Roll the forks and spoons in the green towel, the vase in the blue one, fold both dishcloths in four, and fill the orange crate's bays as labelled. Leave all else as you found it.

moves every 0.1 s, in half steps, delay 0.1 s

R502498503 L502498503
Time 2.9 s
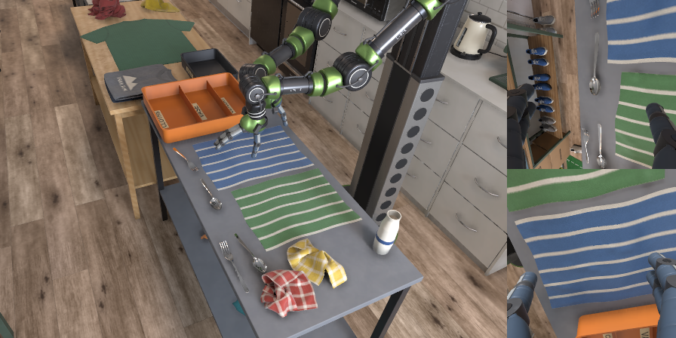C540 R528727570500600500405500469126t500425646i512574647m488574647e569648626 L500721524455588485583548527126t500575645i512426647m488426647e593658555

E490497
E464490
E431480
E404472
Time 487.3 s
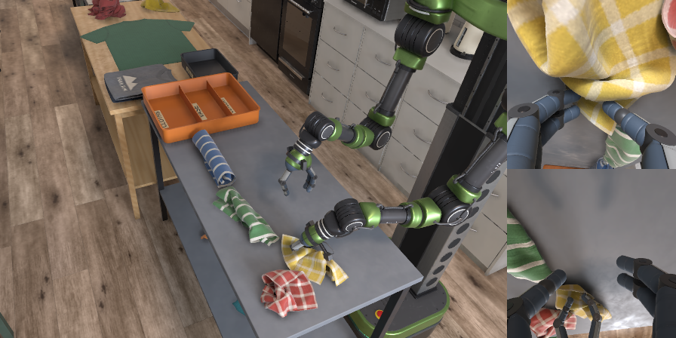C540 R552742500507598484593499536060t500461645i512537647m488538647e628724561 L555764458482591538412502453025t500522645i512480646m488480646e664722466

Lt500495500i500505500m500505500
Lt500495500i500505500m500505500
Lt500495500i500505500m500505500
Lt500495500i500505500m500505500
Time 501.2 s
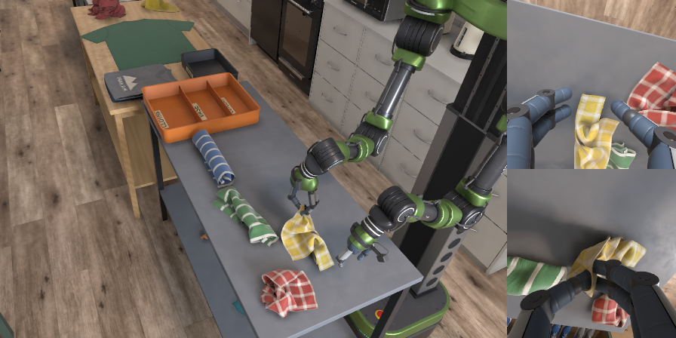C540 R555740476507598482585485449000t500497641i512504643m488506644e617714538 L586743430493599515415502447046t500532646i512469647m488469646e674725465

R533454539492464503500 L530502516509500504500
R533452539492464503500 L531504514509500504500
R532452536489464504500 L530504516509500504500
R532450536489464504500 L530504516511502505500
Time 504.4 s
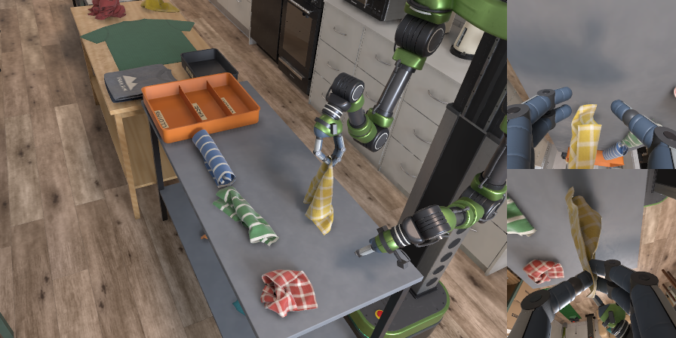C540 R573707496515593466595495530000t500497641i512504643m488506644e623721555 L601747443479587545413504451046t500532646i512469647m488469646e693727475

hold
hold
hold
hold
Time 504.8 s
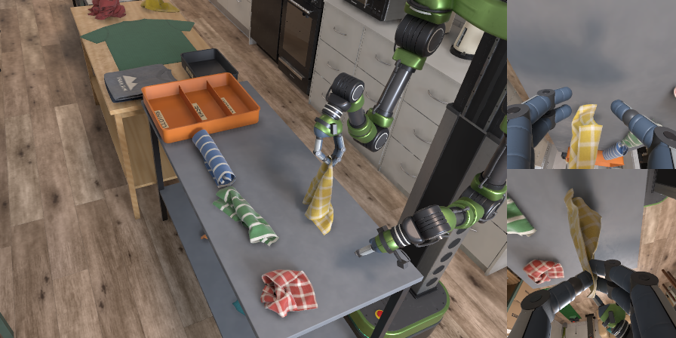C540 R573707496515593466595495530000t500497641i512504643m488506644e623721555 L601747443479587545413504451046t500532646i512469647m488469646e693727475

hold
hold
hold
hold
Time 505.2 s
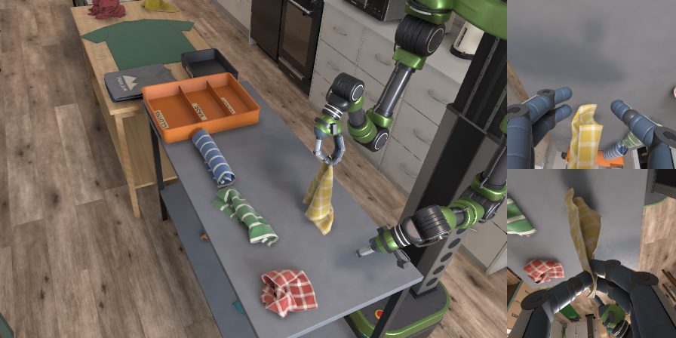C540 R573707496515593466595495530000t500497641i512504643m488506644e623721555 L601747443479587545413504451046t500532646i512469647m488469646e693727475

hold
hold
hold
hold
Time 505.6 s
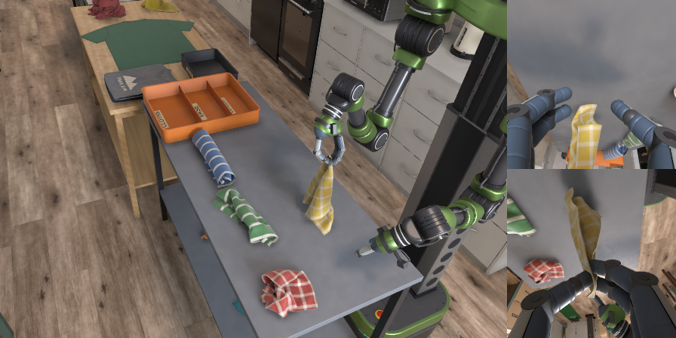C540 R573707496515593466595495530000t500497641i512504643m488506644e623721555 L601747443479587545413504451046t500532646i512469647m488469646e693727475

hold
hold
hold
hold
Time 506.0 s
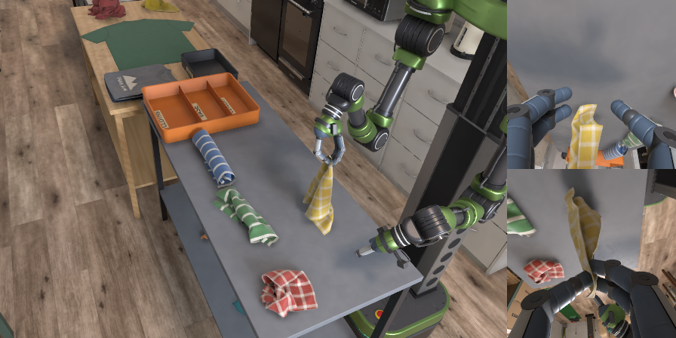C540 R573707496515593466595495530000t500497641i512504643m488506644e623721555 L601747443479587545413504451046t500532646i512469647m488469646e693727475

hold
hold
hold
hold
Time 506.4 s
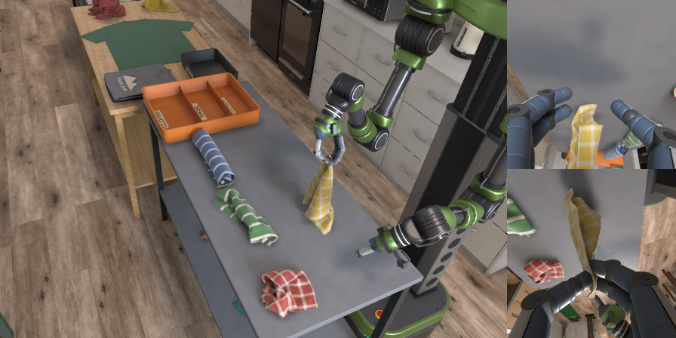C540 R573707496515593466595495530000t500497641i512504643m488506644e623721555 L601747443479587545413504451046t500532646i512469647m488469646e693727475

hold
hold
L498498523504488506500t500498500i500502500m500501500
L496496544508476512500t500495500i500505500m500505500
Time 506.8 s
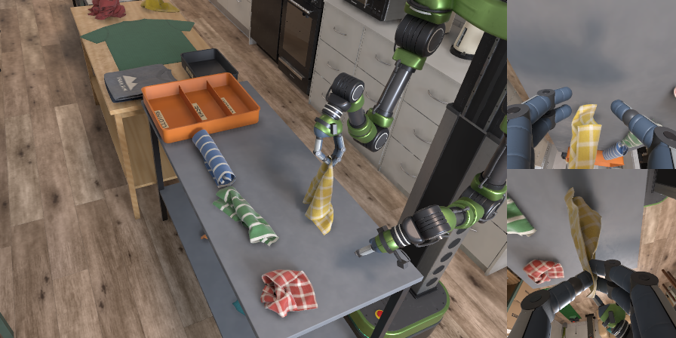C540 R573707496515593466595495530000t500497641i512504643m488506644e623721555 L601747443479587545413504451046t500532646i512469647m488469646e693727475

L495494561511468516500t500495500i500505500
L494492563511468516500t500495500i500505500m500505500
L493492565512466516500t500497499i500503499m500502500
L492492562512466516500t500487496i500510497m500509498
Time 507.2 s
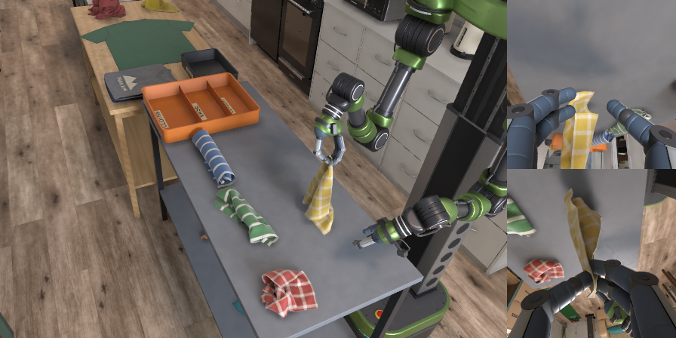C540 R573707496515593466595495530000t500497641i512504643m488506644e623721555 L599746453463581545423501436035t500526646i512474647m488474646e703726481

L494494563512466516500t500495499i500504499m500503499
L494494563511468516500t500489497i500508498m500508498
L493494565511468516500t500506502i500496501m500497501
L493492565512466516500i500496502
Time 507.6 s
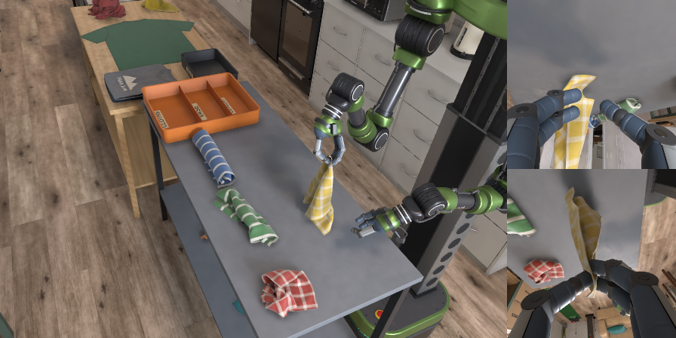C540 R573707496515593466595495530000t500497641i512504643m488506644e623721555 L597745464447574541438499421019t500517643i512481645m488480645e716723483

L491494564512466516500i500495502
L487498560511468516500
L480504555507470514500
L474508550505470513500
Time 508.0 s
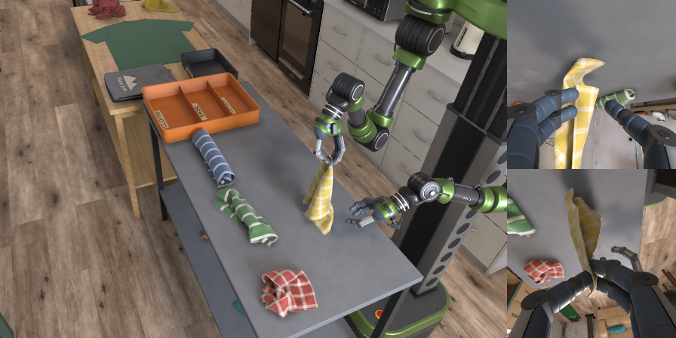C540 R573707496515593466595495530000t500497641i512504643m488506644e623721555 L595744475433566533455500411031t500524645i512477647m488476646e725720476

L467512544505470513500
L464516541503470512500
L462518540504470511500
L465516539502472510500
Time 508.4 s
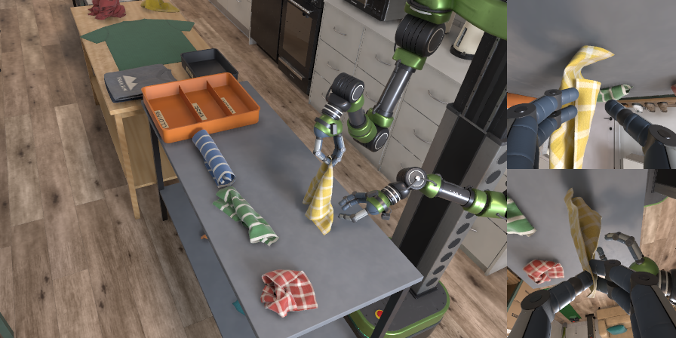C540 R573707496515593466595495530000t500497641i512504643m488506644e623721555 L589747482423560522472499404031t500525645i512477647m488476646e721722467

L477510527
L489504515501492503500
hold
hold
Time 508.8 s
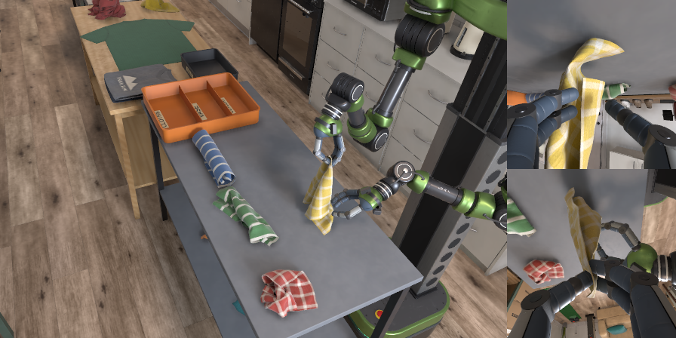C540 R573707496515593466595495530000t500497641i512504643m488506644e623721555 L585749486419557514483499402031t500525645i512477647m488476646e713724465

R502498501
L500500500
L490504502t500496499i500504499m500503500
L483510503t500499500i500501500m500501500
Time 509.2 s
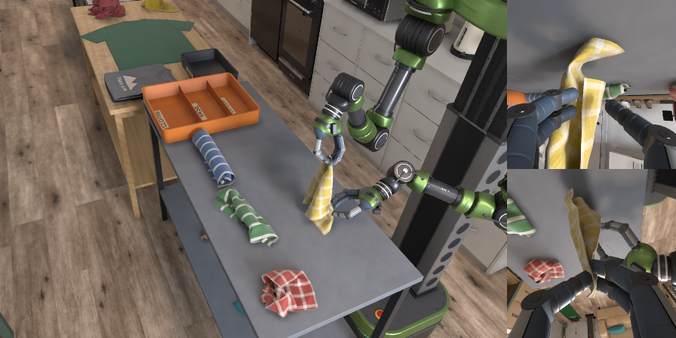C540 R573707496515593466595495530000t500497641i512504643m488506644e623721555 L585749486419557514482500402031t500525645i512477647m488476646e713724465

L476514505t500495499i500505499m500504499
L473516506t500501500i500499500m500500501
L473516506
L473516506t500502501m500499501
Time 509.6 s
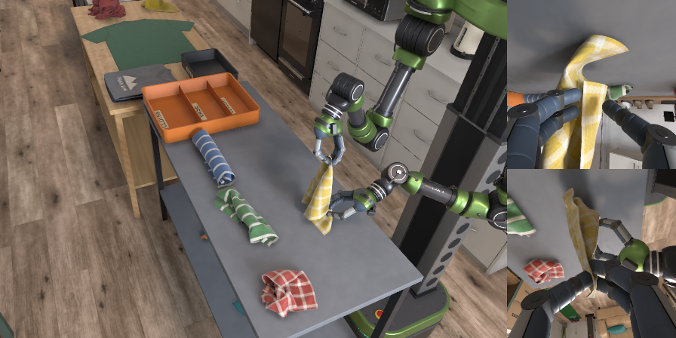C540 R573707496515593466595495530000t500497641i512504643m488506644e623721555 L580752487419557514482500402026t500522645i512479646m488478646e710725467

L473516506
L476514505
L485510504
hold
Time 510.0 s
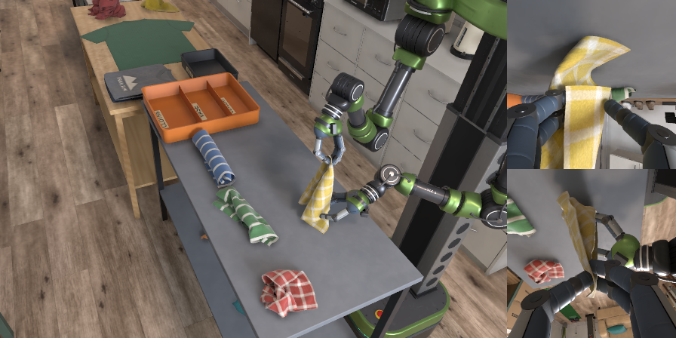C540 R573707496515593466595495530000t500497641i512504643m488506644e623721555 L575755488419557514482500402029t500524646i512478646m488478647e705725468

hold
L502500501
hold
hold
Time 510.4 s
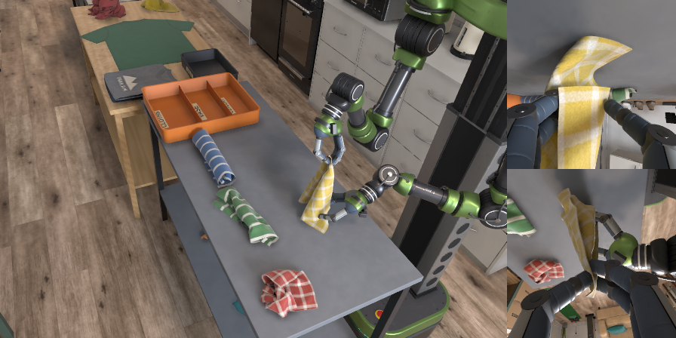C540 R573707496515593466595495530000t500497641i512504643m488506644e623721555 L575755488419558514482500402029t500523646i512478646m488478647e704726469

hold
hold
L502498501
hold
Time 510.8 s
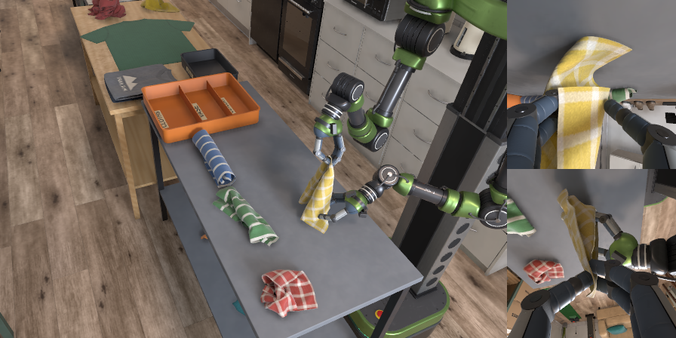C540 R573707496515593466595495530000t500497641i512504643m488506644e623721555 L575755488419558514482500402029t500523646i512478646m488478647e704726469

hold
hold
hold
Lt500496499i500502500m500504499
Lt500486495i500510497m500512496
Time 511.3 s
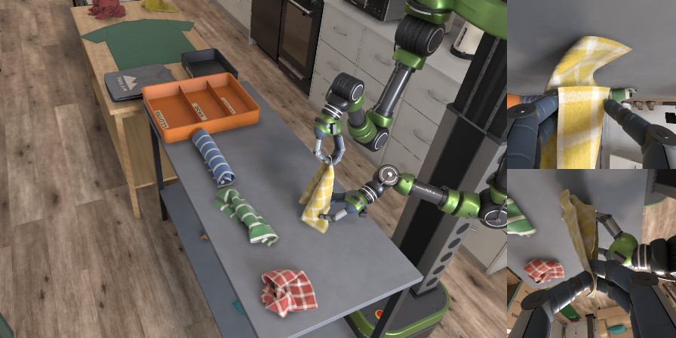C540 R573707496515593466595495530000t500497641i512504643m488506644e623721555 L575755488419558514482500402029t500523646i512478646m488478647e704726469

L502498501t500476490i500518494m500519493
Lt500478490i500518494m500518493
Lt500482491i500516494m500515494
Lt500492498i500508498m500509498
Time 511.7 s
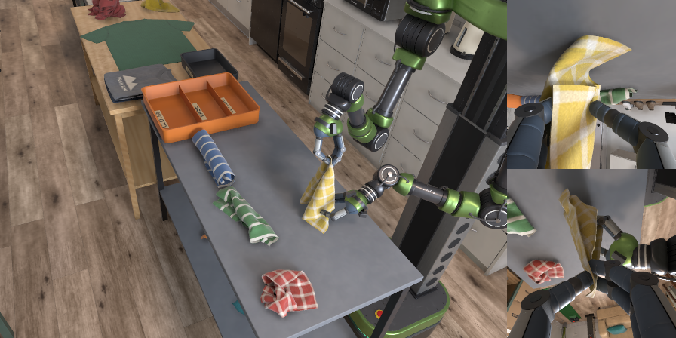C540 R573707496515593466595495530000t500497641i512504643m488506644e623721555 L575755488419558514482500402000t500504638i512492642m488493642e704726469

L500498500t500490496i500510497m500511497
L500496500
Lt500485492i500514494m500515494
Lt500484491i500515493m500515493
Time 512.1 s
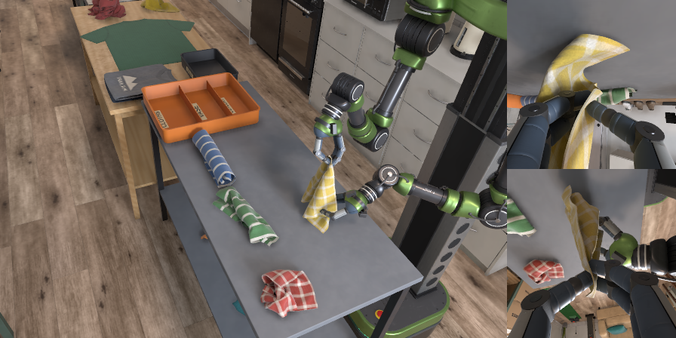C540 R573707496515593466595495530000t500497641i512504643m488506644e623721555 L575755488419558514482500402000t500503639i512493643m488494643e704726469

hold
L502498501t500484491i500515493m500516492
hold
L502496501i500516493
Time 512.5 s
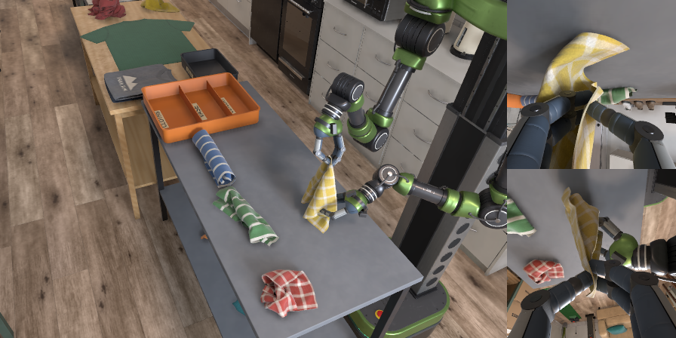C540 R573707496515593466595495530000t500497641i512504643m488506644e623721555 L575754488419558514482500402000t500502639i512494643m488495643e704726469

Lt500483490i500516492
hold
Li500516492
Lm500517492
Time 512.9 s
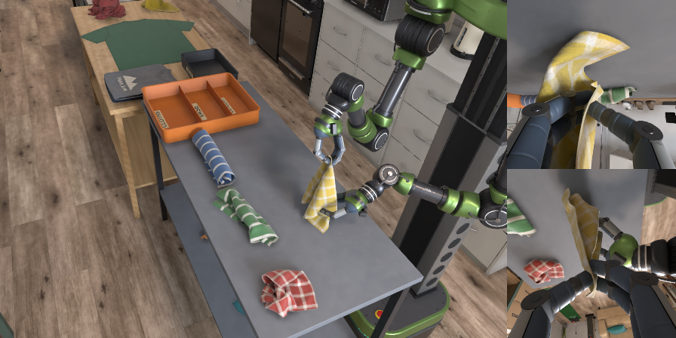C540 R573707496515593466595495530000t500497641i512504643m488506644e623721555 L575754488419558514482500402000t500502640i512494643m488495644e704726469

hold
Lm500517491
Lt500482490
Li500517492
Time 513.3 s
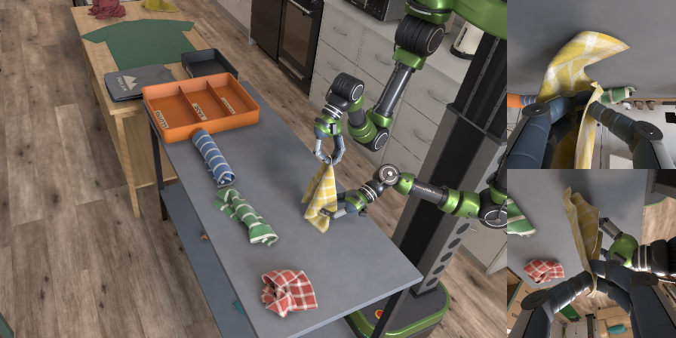C540 R573707496515593466595495530000t500497641i512504643m488506644e623721555 L575754488419558514482500402000t500502640i512494644m488496644e704726469

hold
Lt500482489
Lm500518491
hold
Lm500518490
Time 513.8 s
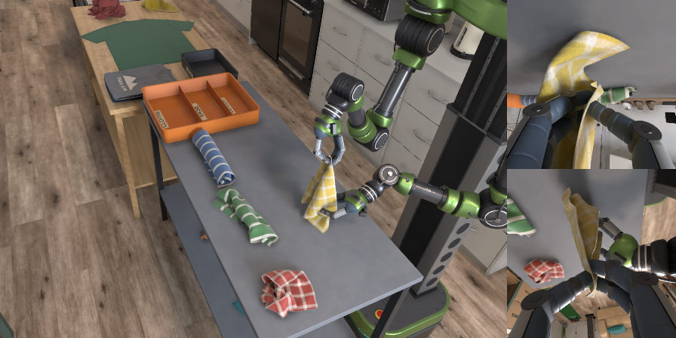C540 R573707496515593466595495530000t500497641i512504643m488506644e623721555 L575754488419558514482500402000t500502640i512494644m488495644e704726469

Li500518491
R502498501 L502498496498502499500
R496496500 L504490482495506496500
R491494500499500502500 L506482468491512491500
R487492501498498504500 L506474457488516488500
R486492502 L507472455486518487500
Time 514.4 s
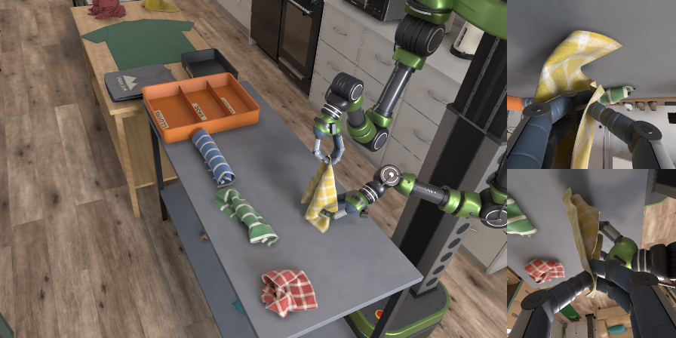C540 R572707496515593466595495530000t500497641i512504643m488506644e623721554 L575753485421560515479498402000t500502640i512494644m488496644e705726469

R486492502498498504500 L506468457486518487500
R486494502498500504500 L505468459486518487500
R487494501498500504500 L504466460487518485500
R487492501498500504500 L506464461487518485500
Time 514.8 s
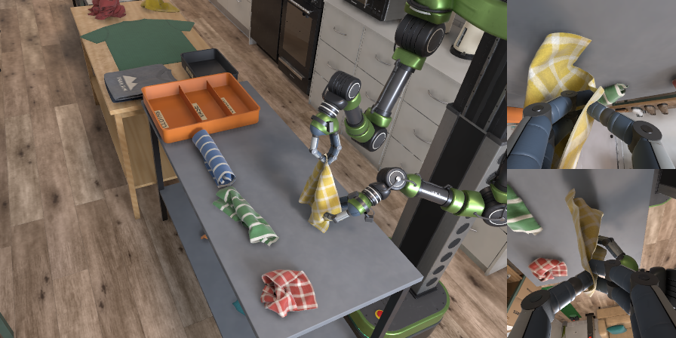C540 R569706496514593465595498531000t500497641i512504643m488506644e621721554 L576748477429568519468492406000t500502640i512494644m488496644e706725471

R488492501498500504500 L505462463484518486500
R488492503498500504500 L505460463484518486500
R488492503498498504500 L502458466484518486500
R486492502498498505500 L502456466487518485500
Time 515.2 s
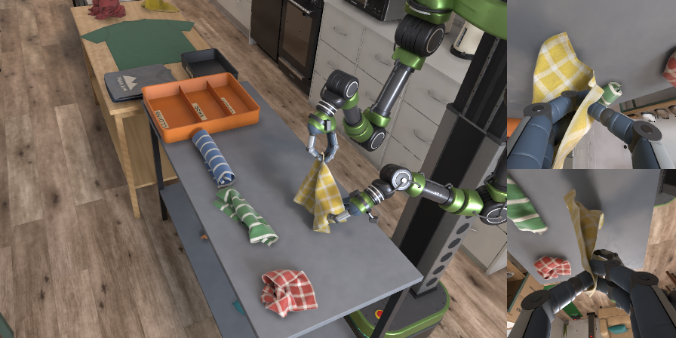C540 R567705496512593465595500531000t500497641i512504643m488506644e620720554 L577742470437575520457487411000t500502640i512495644m488496644e703726473

R487494501 L503456469487518485500
R487494501498500504500 L502454470487518485500
R487494501498500504500 L501452472487518485500
R486492502498500504500 L501452474487518485500
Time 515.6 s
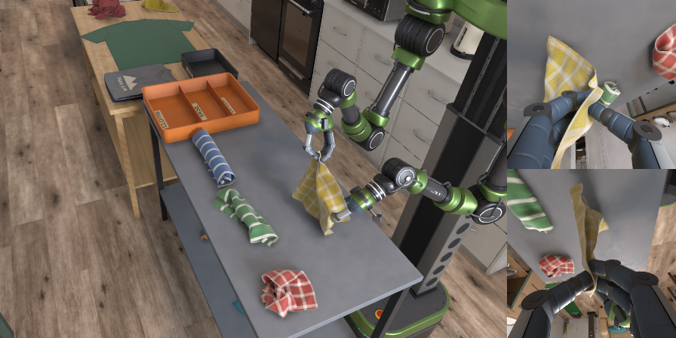C540 R564703496510593464595502532000t500497641i512504643m488506644e618720554 L577734464446582520446485417000t500502640i512495644m488496644e695727474

R486492502498500504500 L500450476486518487500
R488492503498498504500 L499448478486518487500
R488492501498498504500 L498446479486518487500
R487492501498498504500 L498446479485518485500
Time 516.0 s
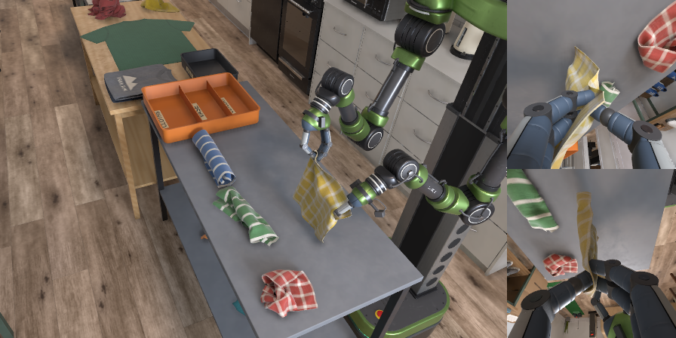C540 R561702496508593463595505532000t500497641i512504643m488506644e617719553 L577726460455588518436483425000t500502640i512495644m488496644e685726473

R487492501498500504500 L497444481485518485500
R487494501498500504500 L496444485487518485500
R488494501498500504500 L495442487487518485500
R488492503498500504500 L494442489487518485500
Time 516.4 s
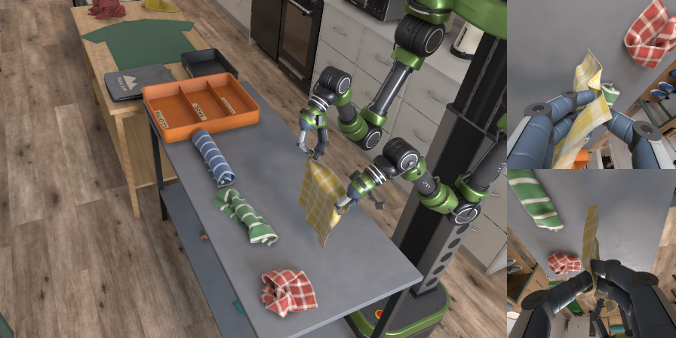C540 R558701496506592462594507532000t500498641i512504643m488506644e616719553 L576716456466593515426483435000t500502640i512495644m488496644e673725470

R486492502498500505500 L493440490487518485500
R486492502 L494440493487518485500
R486492502498498504500i500484492 L493440497486518487500
R488492501498498504500 L493446497488516488500
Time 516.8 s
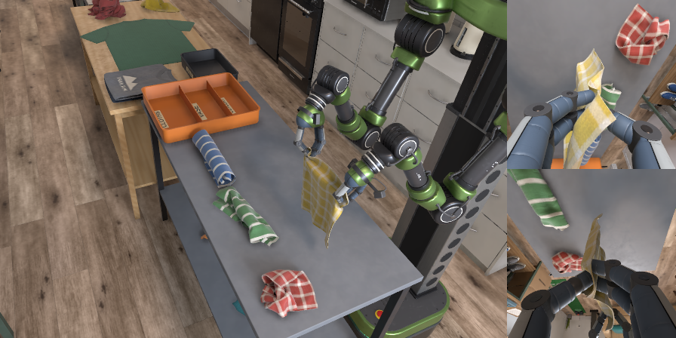C540 R555700496504592461594509532000t500498641i512504643m488506644e615718553 L575706454475596510418485445000t500502640i512495644m488496644e659721468

L496464498492510492500
R499498502t500519488
hold
Lt500481489
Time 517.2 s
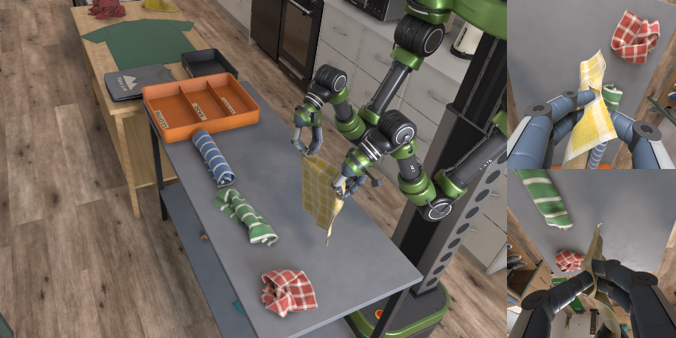C540 R553700497503592460594511533000t500497641i512504644m488506644e614718553 L574699454482598506414487451000t500502640i512495644m488496645e650717467

hold
hold
hold
Lt500481488m500519489
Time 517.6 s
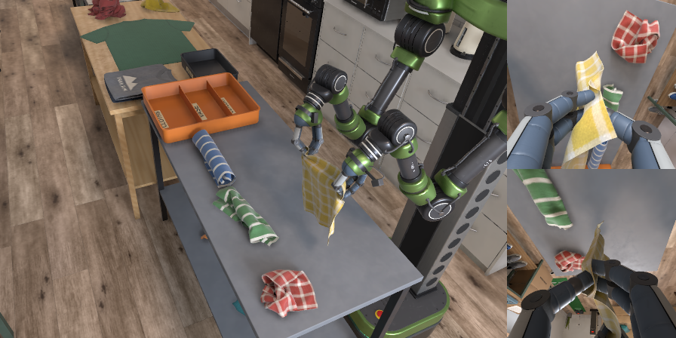C540 R554699497503592460594511533000t500497641i512504644m488506644e614718553 L574699454482598506413487452000t500502640i512495644m488495645e650717467

Li500517491
hold
hold
hold
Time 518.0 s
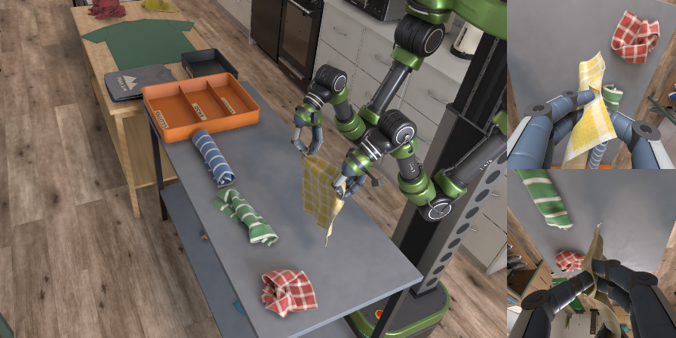C540 R554700497503592460594511533000t500497641i512504644m488506644e614718553 L574699454482598506413487452000t500502640i512495644m488495645e650717467

hold
hold
hold
hold
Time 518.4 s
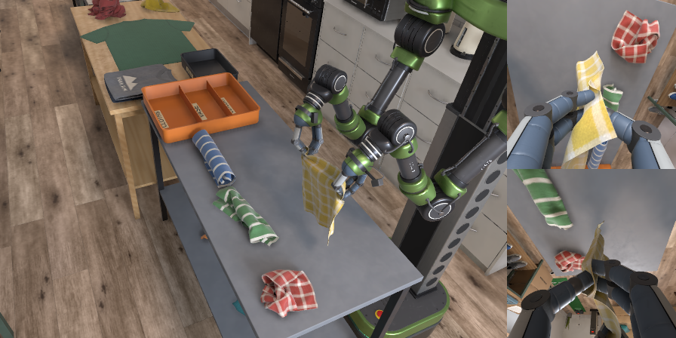C540 R554700497503592460594511533000t500497641i512504644m488506644e614718553 L574699454482598506413487452000t500502640i512495644m488495645e650717467

hold
hold
hold
hold
